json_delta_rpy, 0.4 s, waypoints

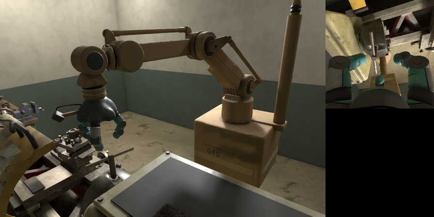R 756 -105 1352, 0 0 -100, -70 -72 1, 65, tips 0 -43 117, 37 21 117, -37 22 117. Camera 1040 385 1623, -70 -63 -34, -65 76 -5

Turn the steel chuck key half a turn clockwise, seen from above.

{"arm": {"position": {"x": -0.2, "y": -0.5, "z": 41.9}, "rotation": {"roll": 0.0, "pitch": -0.1, "yaw": -0.1}, "thumb": {"thumb_x": 0.0, "thumb_y": 0.0, "thumb_z": -0.3}, "index": {"index_x": 0.1, "index_y": 0.3, "index_z": 0.1}, "middle": {"middle_x": 0.0, "middle_y": 0.0, "middle_z": 1.0}}}
